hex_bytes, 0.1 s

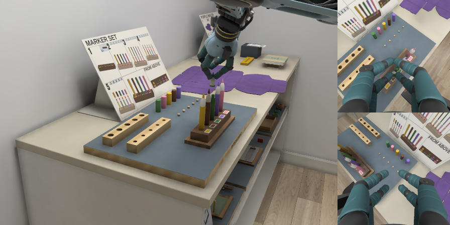R 187 207 1199, -51 84 -18, -32 0 95, 20, tips 19 -18 131, 19 18 131, -19 18 131, -19 -18 131. L 130 240 936, -14 84 52, 97 0 25, 0, tips 19 6 130, 19 -7 130, -19 -9 132, -19 11 132. Base. Camera 456, 1 37 93, 100 -3 0

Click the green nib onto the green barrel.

800800800800800800D368008008008008008008008008008008008007EB806822800800800FFF800800800800800800800800800800800800800800800
